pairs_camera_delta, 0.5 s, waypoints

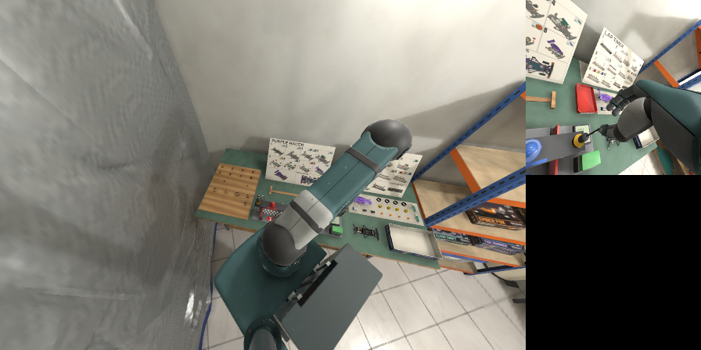R 393 162 910, 11 52 85, 79 -57 25, 28, tips 15 25 124, 24 68 125, 7 68 125. Base. Camera 1053, 0 -59 -81

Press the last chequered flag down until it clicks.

position x=-1 y=+6 z=+14 rotation rx=+0.0 ry=-0.1 rz=-0.3 grip=+1 thumb thumb_x=+0 thumb_y=+0 thumb_z=+0 index index_x=+0 index_y=+1 index_z=+0 middle middle_x=+0 middle_y=+0 middle_z=+0 | base forward=+0 left=+0 turn_left=+0.0
